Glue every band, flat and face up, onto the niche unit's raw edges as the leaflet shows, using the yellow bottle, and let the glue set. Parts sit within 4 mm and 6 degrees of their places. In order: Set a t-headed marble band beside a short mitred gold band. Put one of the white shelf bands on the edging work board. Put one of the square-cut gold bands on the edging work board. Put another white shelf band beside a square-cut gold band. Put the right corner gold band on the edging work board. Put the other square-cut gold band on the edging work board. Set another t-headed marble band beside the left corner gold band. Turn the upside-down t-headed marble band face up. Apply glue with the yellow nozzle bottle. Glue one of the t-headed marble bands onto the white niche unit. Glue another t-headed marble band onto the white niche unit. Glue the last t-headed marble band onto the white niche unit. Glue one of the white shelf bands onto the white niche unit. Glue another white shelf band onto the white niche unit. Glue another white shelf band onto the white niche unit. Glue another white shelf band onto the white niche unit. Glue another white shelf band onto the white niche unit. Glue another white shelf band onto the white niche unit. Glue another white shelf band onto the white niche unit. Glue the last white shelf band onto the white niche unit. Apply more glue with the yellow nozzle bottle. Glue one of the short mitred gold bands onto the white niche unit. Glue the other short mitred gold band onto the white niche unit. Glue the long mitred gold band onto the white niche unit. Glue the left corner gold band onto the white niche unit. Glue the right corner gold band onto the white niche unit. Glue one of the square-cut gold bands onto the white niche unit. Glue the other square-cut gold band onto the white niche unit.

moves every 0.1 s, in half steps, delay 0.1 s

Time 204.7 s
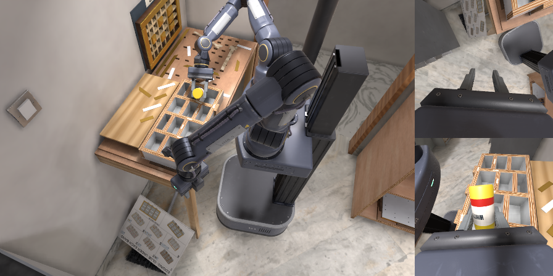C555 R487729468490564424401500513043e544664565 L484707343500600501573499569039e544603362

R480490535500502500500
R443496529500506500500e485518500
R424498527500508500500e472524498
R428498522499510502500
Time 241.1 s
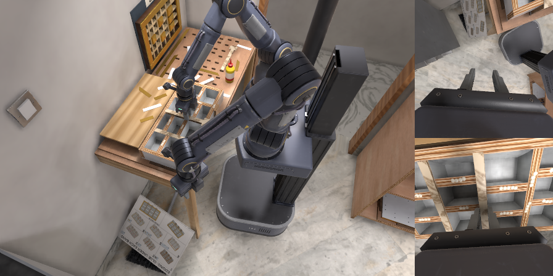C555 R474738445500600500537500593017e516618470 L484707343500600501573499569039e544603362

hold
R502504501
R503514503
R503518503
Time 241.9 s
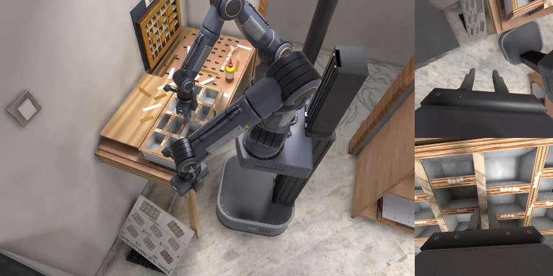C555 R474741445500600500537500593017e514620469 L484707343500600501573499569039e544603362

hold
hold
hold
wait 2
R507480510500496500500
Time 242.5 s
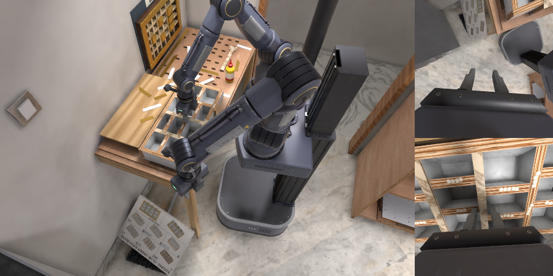C555 R474741445500600500537500593031e514620470 L484707343500600501573499569039e544603362

R512462523500492500500
R523456552499482502500
R534466579500472500500
R540482595500468500500
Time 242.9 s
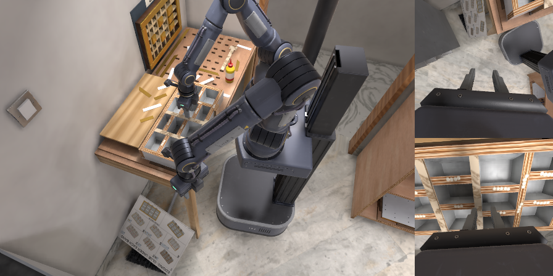C555 R477735453499600500528500596031e520613479 L484707342500600501573499569039e544603362

R544492601500466500500
R545498604500464500500
R542498600500464500500
R543500599500466500500
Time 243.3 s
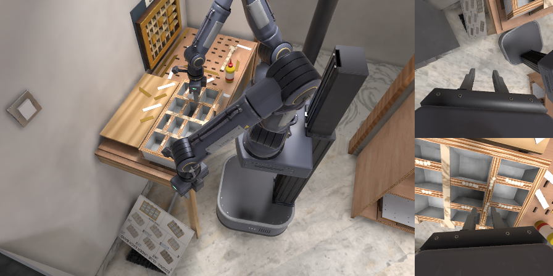C555 R485733471500600499506501600031e525610492 L484707343500600501573499569039e544603362

R543500599503466499500
R542498600503466499500
R543498603502464501500
R544500601500464500500
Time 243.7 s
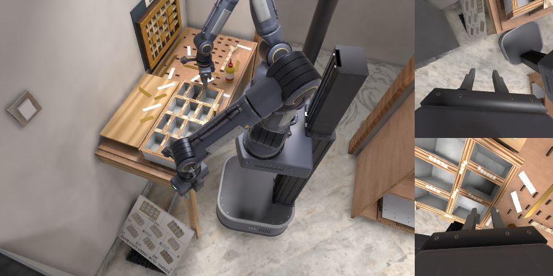C555 R495733495500600500478500598031e536608510 L484707343500600501573499569039e544603362

R544500601500464500500
R542498600500466500500
R541498598502466501500
R542498600503464499500
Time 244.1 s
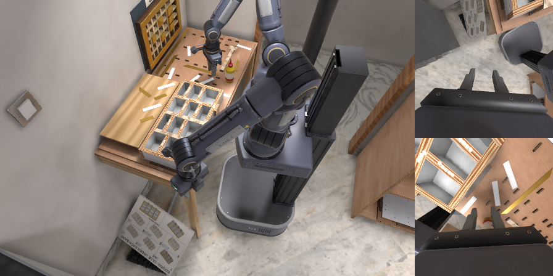C555 R504733516500600499454501589031e547608519 L484707343500600501573499569039e544603362

R542500600503464499500
R543500599500464500500
R544498601500464500500
R543498599502464501500
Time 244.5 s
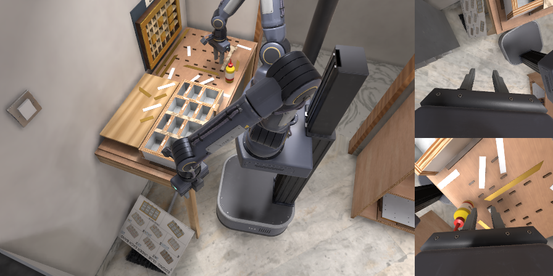C555 R513733537500600499433501574031e554609524 L484707343500600501573499569039e544603362

R542500600502464501500
R542504600503464499500
R541510598501464498500
R538528585500466500500
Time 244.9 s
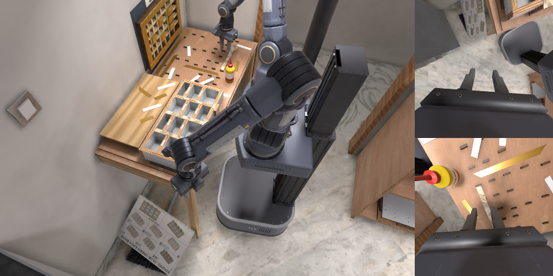C555 R521733555500600500418500557031e557611528 L484707343500600501573499569039e544603362

R531544571502468501500
R520552544502478501500
R511548520500488500500
R505528504500494500500
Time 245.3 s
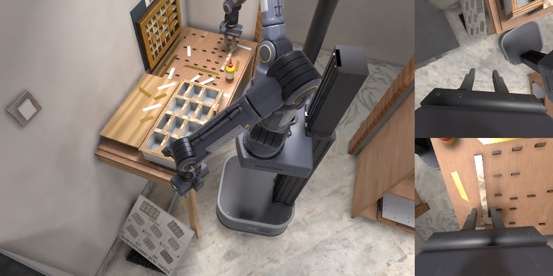C555 R527743571500600499408500538031e554619539 L484707343500600501573499569039e544603362

R502510501
hold
R501498498
R501502498
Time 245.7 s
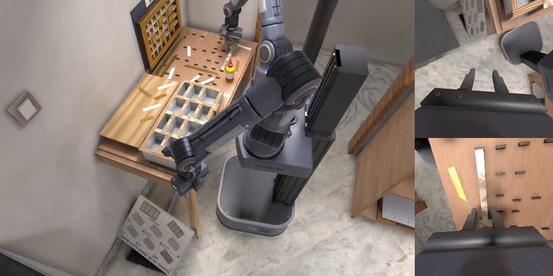C555 R527746571500600500407500536031e554620541 L484707343500600501573499569039e544603362

R501520498
R498540499
R500546500
R500540500502502501500
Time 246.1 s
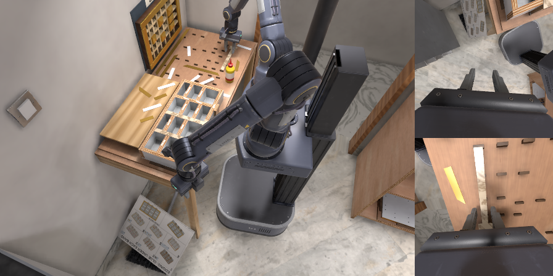C555 R527751571500600499407500536031e552623543 L484707343500600501573499569039e544603362

R503526499
R501514498500500500500
R503506499
hold
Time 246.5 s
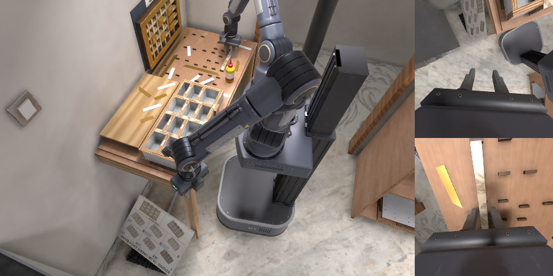C555 R527757571500600500407500537031e549627546 L484707343500600501573499569039e544603362

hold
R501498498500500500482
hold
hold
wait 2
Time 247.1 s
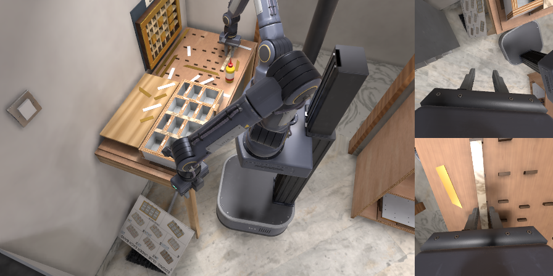C555 R527757571500600500407500537018e549627546 L484707343500600501573499569039e544603362

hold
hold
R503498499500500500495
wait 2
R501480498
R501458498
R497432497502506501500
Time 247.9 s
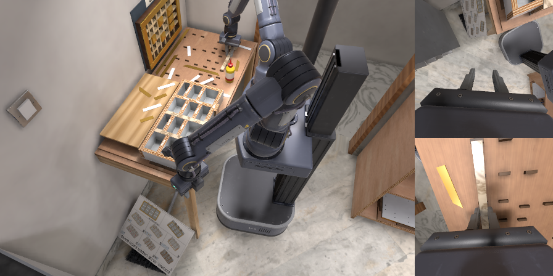C555 R527754571500600500407500537017e550624544 L484707343500600501573499569039e544603362

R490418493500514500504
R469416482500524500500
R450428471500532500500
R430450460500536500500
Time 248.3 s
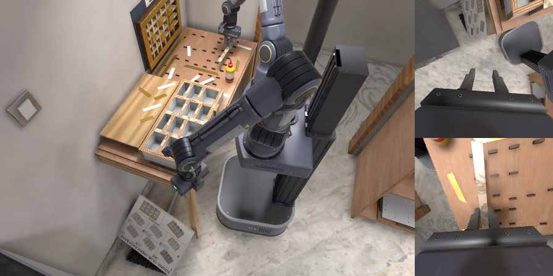C555 R524740569500600500411500546018e554617537 L484707343500600501573499569039e544603362

R418472452498538499500
R415490444498538499500
R421498438499538502500
R433500426501538503500
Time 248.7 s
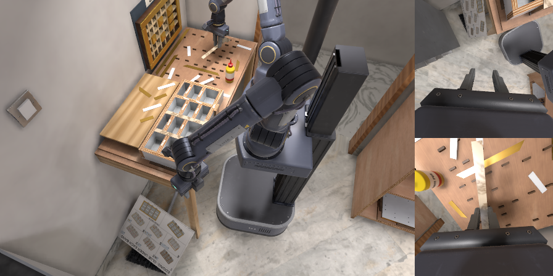C555 R506733558501600500429501570017e546614530 L484707343500600501573499569039e544603362

R447498414500538500500
R463498407500538500500
R476500402499538502500
R486500399499538502500
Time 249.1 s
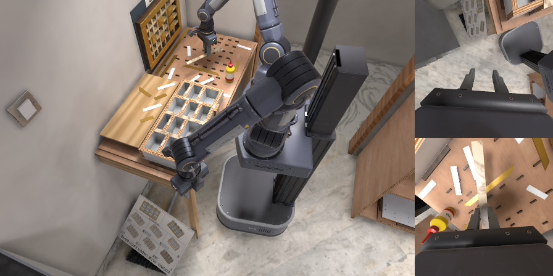C555 R495733540500600500450500587017e540612523 L484707343500600501573499569039e544603362

R492498397500538500500
R493498398500538500500
R493498398498538499500e477488448
R492500397497538501500
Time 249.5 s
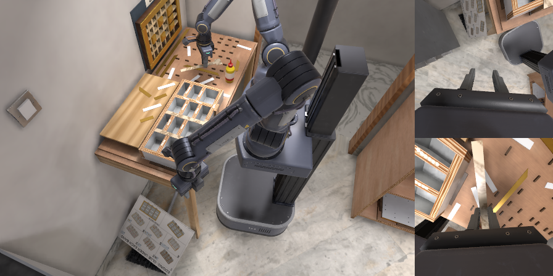C555 R492733519500600501476499597017e536610513 L484707343500600501573499569039e544603362

R493500398499536502500
R493500398500538500500
R493498398498538499500
R493498400498536499500
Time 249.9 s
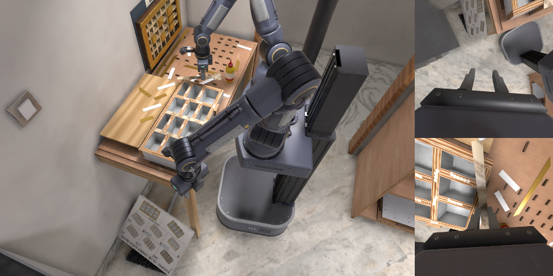C555 R491733500500600501500499600017e532608504 L484707343500600501573499569039e544603362

R494500401499536502500
R494506403499536502500
R495512410498534499500
R496522432498524499500
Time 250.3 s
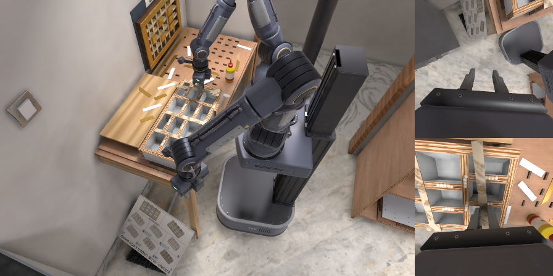C555 R488734476500600500529500596017e527609486 L484707343500600501573499569039e544603362

R498526462499512502500
R500518485
hold
hold
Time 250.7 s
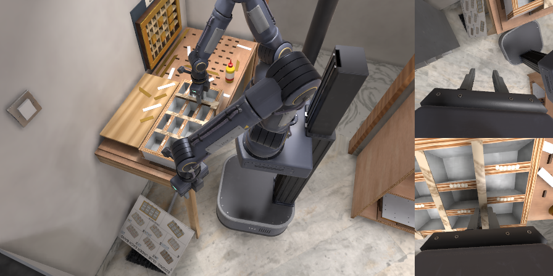C555 R488738469500600500537500593017e524611480 L484707343500600501573499569039e544603362

hold
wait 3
R503500503
hold
hold
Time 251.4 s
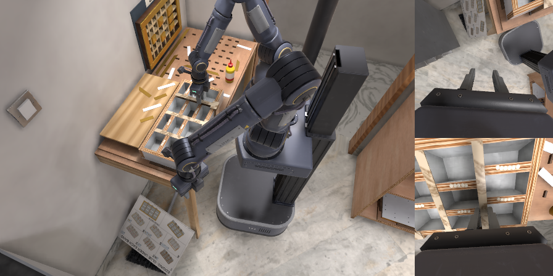C555 R488738469499600500537500593017e524611481 L484707343500600501573499569039e544603362

hold
R506506501500502500500
R508514501
R506516501
R502510501500500500514
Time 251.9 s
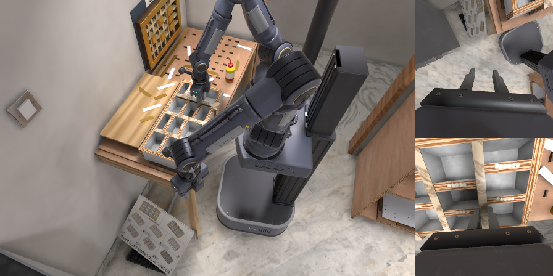C555 R488740469500600500537500593017e523612480 L484707343500600501573499569039e544603362

R502504501
hold
hold
hold
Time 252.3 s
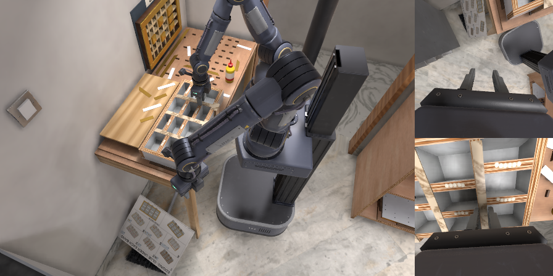C555 R489741469500600500537500593028e521612480 L484707343500600501573499569039e544603362

hold
hold
hold
R490480498500496500500
R475462497500490500500
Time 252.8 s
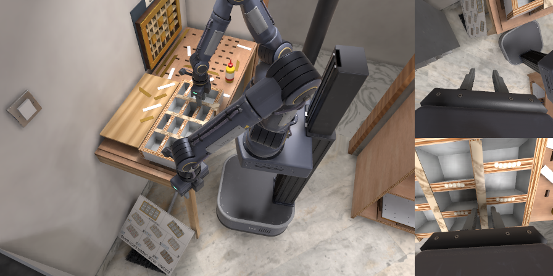C555 R488740469500600500536500593031e522612480 L484707343500600501573499569039e544603362

R449458497500480500500
R426470495500470500500
R409482496500464500500
R408494496500462500500
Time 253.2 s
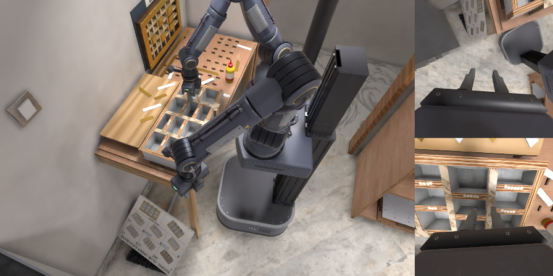C555 R476734468500600500521500598031e522612483 L484707343500600501573499569039e544603362

R406498495500462500500
R407500493499462502500
R404500494499462502500
R406500495500462500500
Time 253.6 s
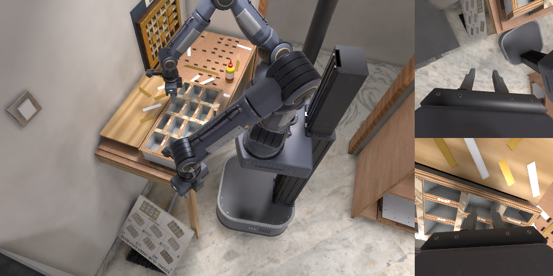C555 R453734467500600500490500599031e508622485 L484707343500600501573499569039e544603362

R408500496500464500500
R412500495499466502500
R427500496499470502500
R446498498499478502500
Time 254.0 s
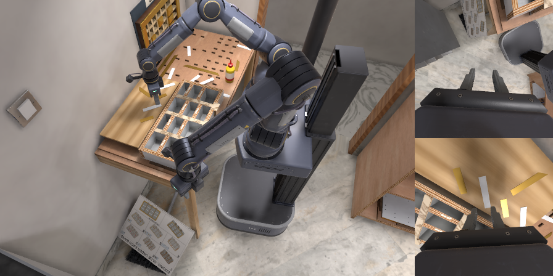C555 R436734466501600500468500595031e500632485 L484707343500600501573499569039e544603362

R470498499499488502500
hold
hold
hold
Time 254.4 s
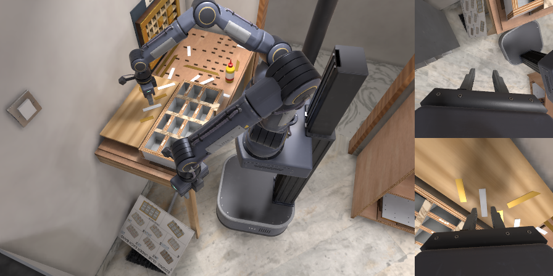C555 R431734465500600500460500592031e496637485 L484707343500600501573499569039e544603362

hold
R502522501
R502542501500502500500
R504550502
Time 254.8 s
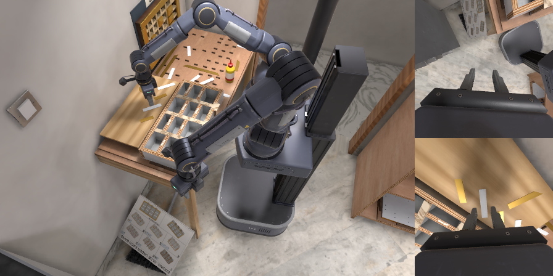C555 R431738465500600500461500592031e495639485 L484707343500600501573499569039e544603362

R502540501
R504528502
R504516502
hold
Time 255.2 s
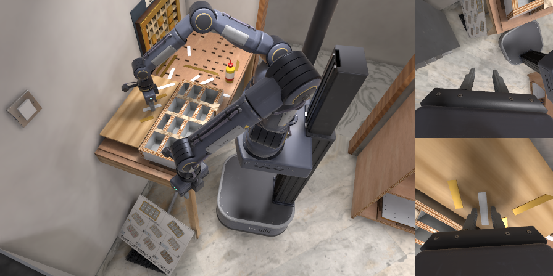C555 R431745465500600500461500592031e493642484 L484707343500600501573499569039e544603362

hold
hold
R502500501500500500482
hold
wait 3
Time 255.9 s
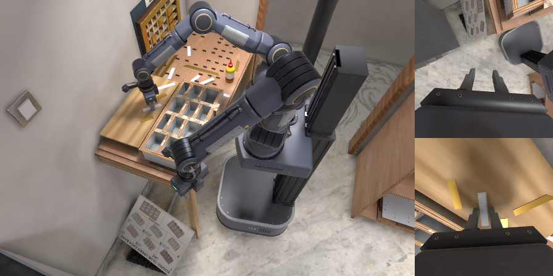C555 R431745465500600500461500592017e493643484 L484707343500600501573499569039e544603362

R502500501
hold
R502500501500500500495
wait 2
R503482499
R506462492500498500500
R512448473499486502500
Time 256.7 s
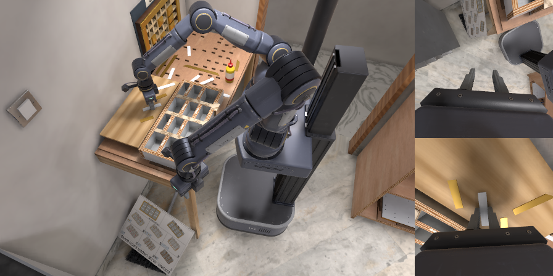C555 R431742464500600500461500592017e494641484 L484707343500600501573499569039e544603362

R520448452500474500500
R526460433500468500500
R528476423500466500500
R531490417500464500500
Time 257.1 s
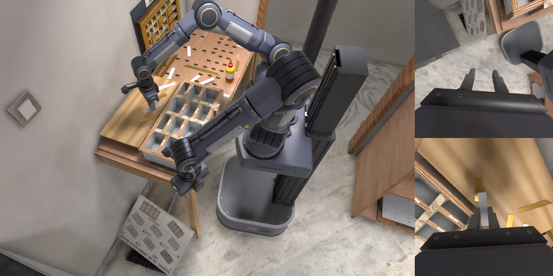C555 R435734451500600500442500582017e497636479 L484707342500600501573499569039e544603362

R531496417500464500500
R533498418500464500500
R533498418500464500500
R532500416500464500500
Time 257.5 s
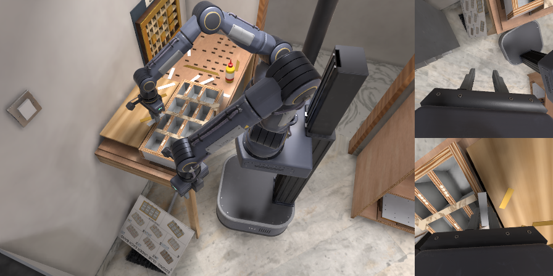C555 R441733436500600500425500566017e498636473 L484707342500600501573499569039e544603362

R532502416500464500500
R530506419500466500500
R528512427500468500500
R520520446498478499500
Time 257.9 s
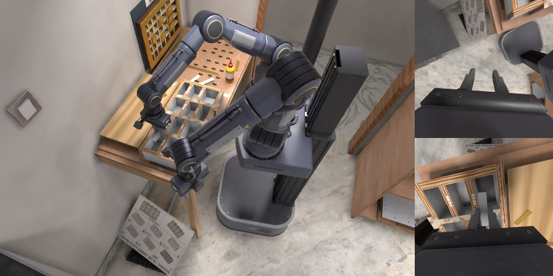C555 R447735416500600501409500542017e499639462 L484707342500600501573499569039e544603362

R516526465498488499500
R507518485
R503504497499498502500
hold
